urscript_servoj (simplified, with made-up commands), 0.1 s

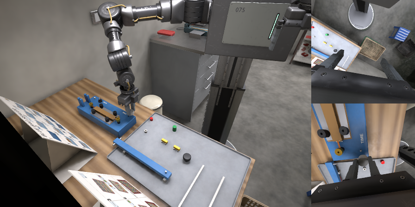R joints 89 72 -120 109 -60 -10 48, 379 -490 104, 0 1 -100, -98 22 0, 29. L joints 137 20 -88 139 -64 41 -140, 295 112 466, 0 0 -100, 0 100 0, 110. Torso joints 889. Camera 991 -151 714, -73 -24 -64, -30 95 -2
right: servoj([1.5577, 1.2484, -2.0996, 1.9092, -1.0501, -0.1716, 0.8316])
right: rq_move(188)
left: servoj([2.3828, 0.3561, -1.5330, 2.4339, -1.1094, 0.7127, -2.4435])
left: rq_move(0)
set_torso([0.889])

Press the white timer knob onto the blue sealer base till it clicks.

right: servoj([1.5322, 1.2722, -2.1027, 1.8563, -1.0203, -0.1637, 0.7580])
right: rq_move(255)
left: servoj([2.3823, 0.3586, -1.5348, 2.4332, -1.1112, 0.7123, -2.4483])
